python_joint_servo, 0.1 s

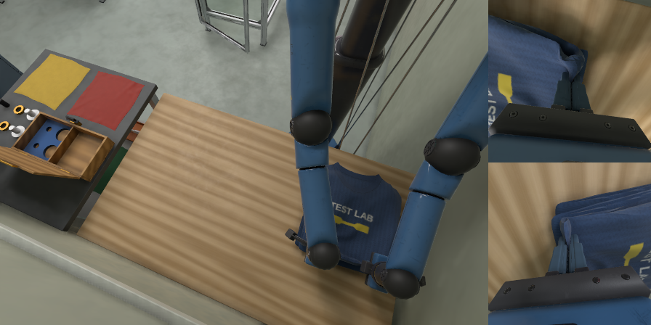R joints -19 34 39 7 -80 -66, 545 -28 867, -15 7 -99, -98 12 16, 7. L joints -9 34 38 -3 -82 -88, 566 151 867, -15 7 -99, 98 -12 -16, 6. Torso joints 831. Base. Camera 636 -207 1759, -35 -12 -93, -22 97 -4
right.servo_j([-0.329, 0.597, 0.674, 0.122, -1.390, -1.148])
right.gripper.move(0.007)
left.servo_j([-0.154, 0.600, 0.671, -0.047, -1.434, -1.530])
left.gripper.move(0.006)
torso.move(0.831)
base.move(0.000, 0.000, 0.000)

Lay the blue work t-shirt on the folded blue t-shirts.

right.servo_j([-0.323, 0.604, 0.655, 0.121, -1.379, -1.155])
right.gripper.move(0.005)
left.servo_j([-0.159, 0.613, 0.637, -0.046, -1.412, -1.524])
left.gripper.move(0.003)
